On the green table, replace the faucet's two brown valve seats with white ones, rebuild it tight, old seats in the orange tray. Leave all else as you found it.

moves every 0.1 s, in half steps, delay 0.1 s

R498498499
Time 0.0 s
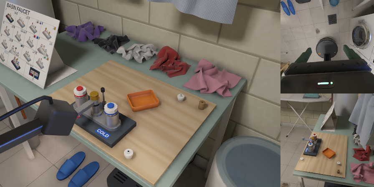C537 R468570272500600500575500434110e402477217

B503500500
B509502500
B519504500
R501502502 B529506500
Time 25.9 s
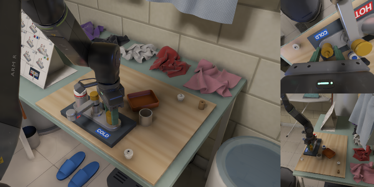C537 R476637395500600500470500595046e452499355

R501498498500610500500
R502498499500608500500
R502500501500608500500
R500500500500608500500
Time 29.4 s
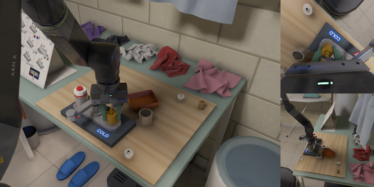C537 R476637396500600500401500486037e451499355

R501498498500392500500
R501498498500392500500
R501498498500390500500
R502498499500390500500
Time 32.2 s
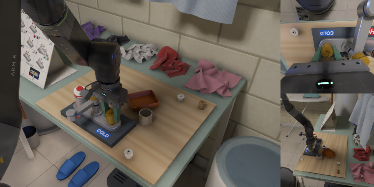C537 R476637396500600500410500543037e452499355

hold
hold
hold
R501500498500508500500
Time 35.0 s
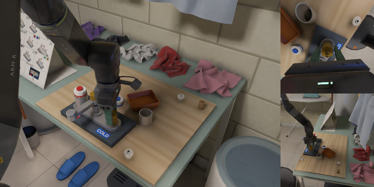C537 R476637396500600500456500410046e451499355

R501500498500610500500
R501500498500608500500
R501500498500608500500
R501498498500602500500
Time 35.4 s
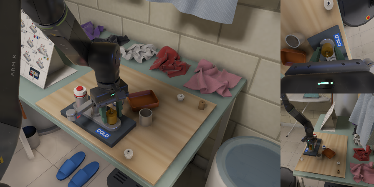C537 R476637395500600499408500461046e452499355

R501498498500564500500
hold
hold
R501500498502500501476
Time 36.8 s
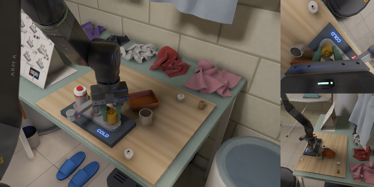C537 R476637395500600500410500457037e452499355

R500498500500390500500
R500498500501390498500
R500498500500390500500
R500498500500390500500
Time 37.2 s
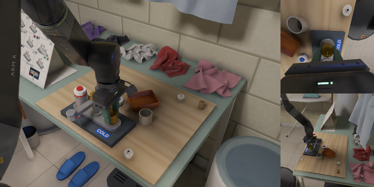C537 R476637395500600500470500405037e452499355

R501498498500390500500
R501498498500390500500
R501498498500390500500
R501498498500392500500
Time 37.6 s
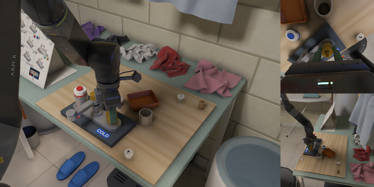C537 R476637396500600500550500413037e451499355

R501498498500392500500
R501498498500392500500
R501498498500392500500
R501498498500390500500
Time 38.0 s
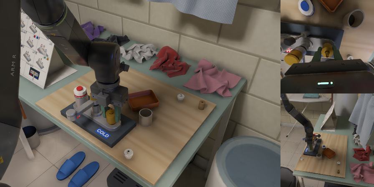C537 R476637396500600500597500477037e451499355

R501498498500390500500
R501498498500392500500
R501498498500392500500
R501498498500392500500
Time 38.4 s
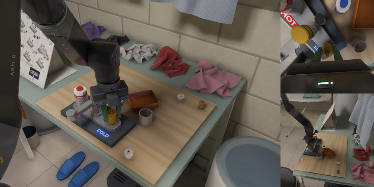C537 R476637396500600500583500556037e451499355

R501498498500392500500
R501498498500390500500
R501498498500390500500
R501498498500392500500
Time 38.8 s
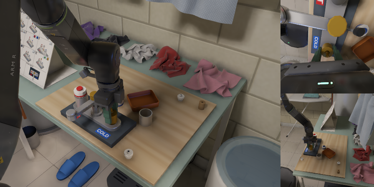C537 R476637396500600500515500599037e451499355

R502498499500392500500
R502498499500392500500
R502498499500390500500
R502498499500390500500
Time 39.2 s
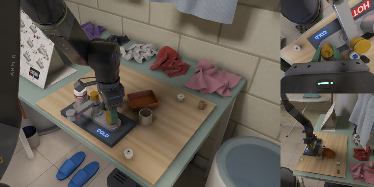C537 R476637395500600500438500579037e452498355

R502498499500400500510
R501498498500438500509
R501498498500478500500
R501500498500496500500
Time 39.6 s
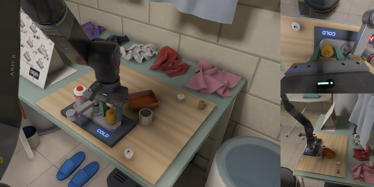C537 R476636395500600500409500541047e451498355

R502500499500508500500
R501500498500546500500
R501500498500586500500
R501500498500604500500
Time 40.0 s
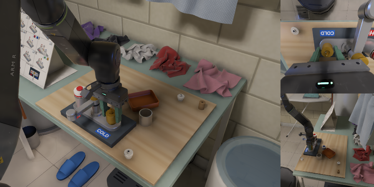C537 R476637395500600500427500568046e451498355

R501498498500608500500
R501498498500610500500
R501500498500610500500
R501500498500608500500
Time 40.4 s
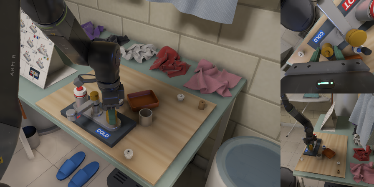C537 R476636395500600500500500600046e451498355

R500500500500608500500
R500498500500608500500
R501498498500610500500
R502498499500610500500
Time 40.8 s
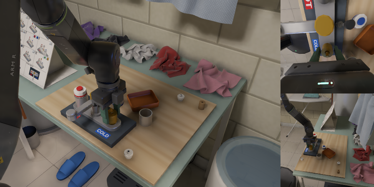C537 R476636396500600500574500568046e451498355

R502500499500608500500
R501500498500608500500
R501500498500608500500
R501500498500608500500
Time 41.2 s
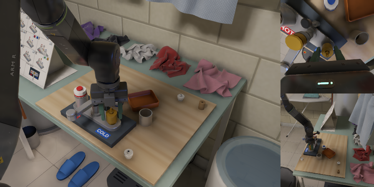C537 R476636396500600500600500492046e451498355

R501500498502610501500
R501498498502610501500
R501498498500608500500
R501500498500608500500
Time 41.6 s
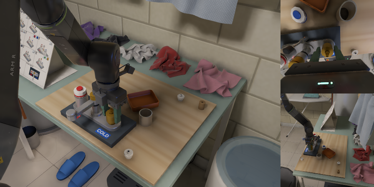C537 R476636395500600500562500422046e451498355

R501500498500608500500
R502498499500608500500
R502498499502610501500
R501500498502610501500
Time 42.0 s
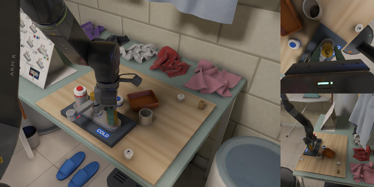C537 R476636395500600500474500403046e451498355

R501500498500608500500
R500500500500608500500
R501500498500608500500
R501498498500608500500
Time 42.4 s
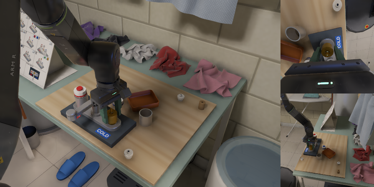C537 R476637396500600500417500444046e451499355

R501498498500602500500
R501498498502564501500
R501500498
R501500498500502500500
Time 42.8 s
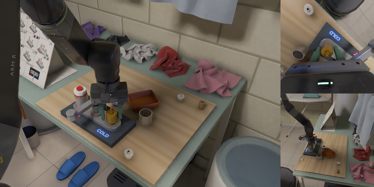C537 R476636395500600500401500489046e451498355

R501500498500500500476
hold
hold
hold
hold
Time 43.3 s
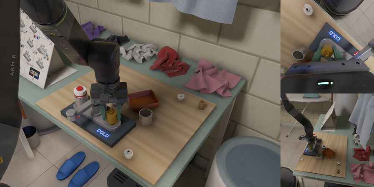C537 R476636395500600500401500489037e451498355

hold
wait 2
R501498498500454500500
R501498498500410500500
R501498498500394500500
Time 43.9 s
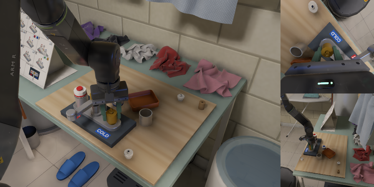C537 R476636395500600500409500457037e451498355

R501498498500394500500
R501498498500394500500
R501498498500394500500
R501498498500392500500
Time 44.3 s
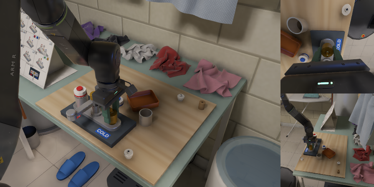C537 R476636395500600500468500405037e451498355

R501498498500392500500
R501498498500394500500
R501498498500394500500
R501498498500392500500
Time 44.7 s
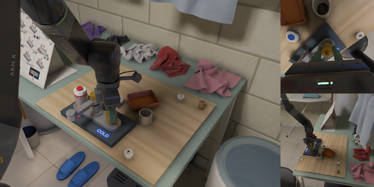C537 R476636395500600500546500411037e451498355

R501498498500392500500
R501498498500392500500
R501498498500394500500
R501498498500394500500
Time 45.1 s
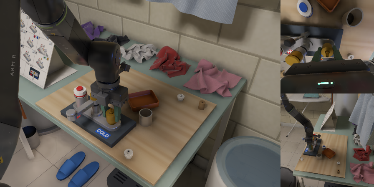C537 R476636396500600500596500472037e451498355

R501498498500392500500
R501498498500392500500
R501498498500394500500
R501498498500394500500
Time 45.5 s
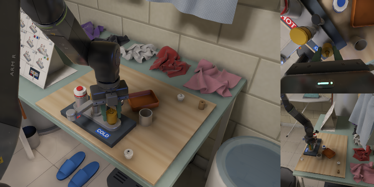C537 R476636395500600500586500551037e451498355

R501496498500400500500
R501494498500438500500
R501492498500478500500
hold
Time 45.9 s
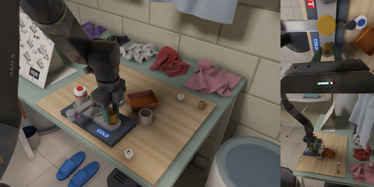C537 R476635395500600500553500585037e451498354

hold
hold
R502484499
R502468499
R501442498
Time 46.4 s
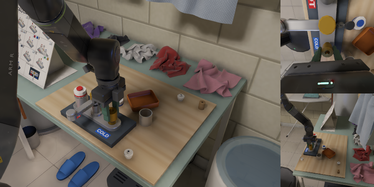C537 R476632396500600500553500585037e451496352

R501426498
R502426499500504500500
R511442497500510500500
R534470497500520500500
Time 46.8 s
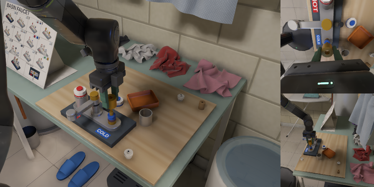C537 R477617395500600500556500583037e449489341

R557496496499528502500
R571518493499534502500
R574530494500538500500
R573538494501538498500
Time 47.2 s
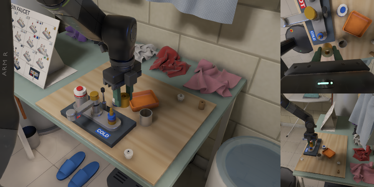C537 R491620395499600499575501566037e457492344

R573540494501538498500
R571540493501538498500
R570542495500538500500
R566544494500538500500
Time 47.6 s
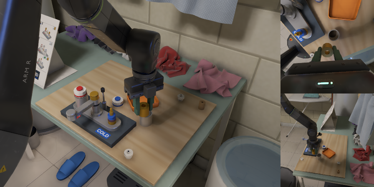C537 R506629394499600500591501542037e468499350

R566546494500538500500
R558546494501536498500
R549544495501532498500
R532532497501522498500
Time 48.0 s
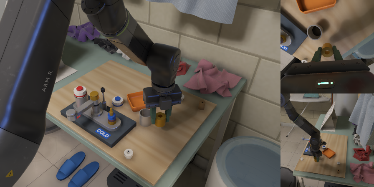C537 R519640393500600500599500516037e478508355

R516522496500514500500
hold
R501502498
hold
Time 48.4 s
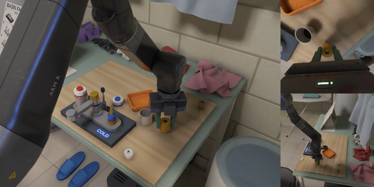C537 R521643393500600500599500510037e480510356

hold
R501510496
R501520496
R501524498
R501518498502500501510
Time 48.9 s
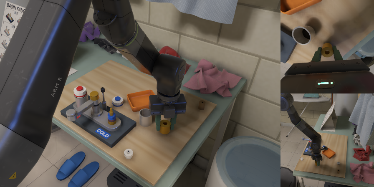C537 R521646393500600499599500510037e481512358

R501510498
hold
hold
hold
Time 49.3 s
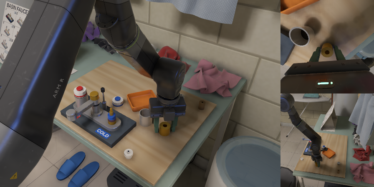C537 R521648393500600500599500510047e481513358

hold
R501486498
R501470498
R499448498500504500500
R492432498500510500496
R471430500500522500500
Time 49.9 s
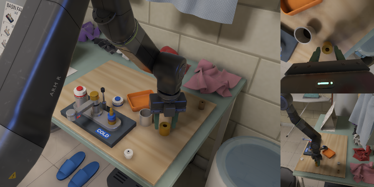C537 R521640393500600500600500508047e478507354

R448440502500532500500
R429454502500536500500
R420464504500538500500
R416472503500538500500
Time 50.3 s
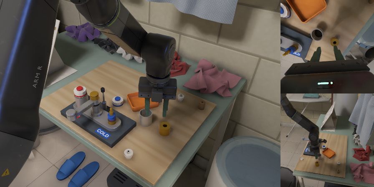C537 R508628393500600500599500484043e467498348

R416478503499538502500
R413482504499538502500
R415484505500536500500
R422486503500532500500
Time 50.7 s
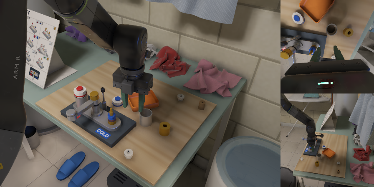C537 R490623395500600500590500457043e455493346

R435490502501528502500
R456498500501520502500
R475502501500512500500
R490502499500506500500
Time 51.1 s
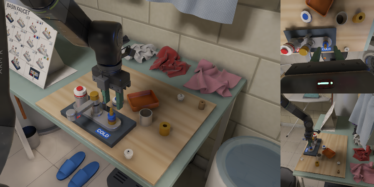C537 R477622395500600500581500441043e449491344

hold
R501500498
R501500498
hold
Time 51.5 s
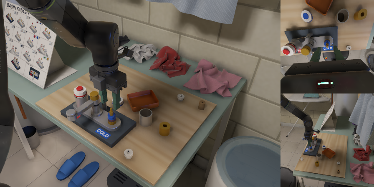C537 R476622395500600500580500440043e449491344

hold
R501508498
R501518498
R501532498
R502544501
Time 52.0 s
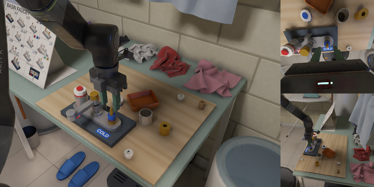C537 R476626395500600500580500440043e450493347

R502544499
R501534498
R501522498
R501514498
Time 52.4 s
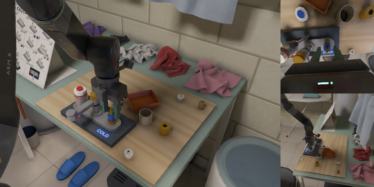C537 R476634395500600500580500440043e451497353

R501506498
hold
hold
R501500498500500500478
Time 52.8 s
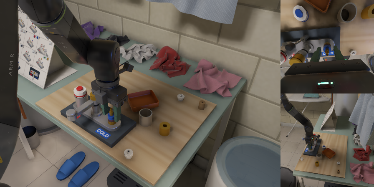C537 R476635395500600500580500440043e451497353

hold
hold
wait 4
R502498501500500500492
hold
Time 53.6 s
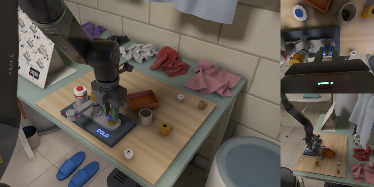C537 R476635395500600500580500440026e451498354

hold
hold
R501490498
R501478496
R503468497
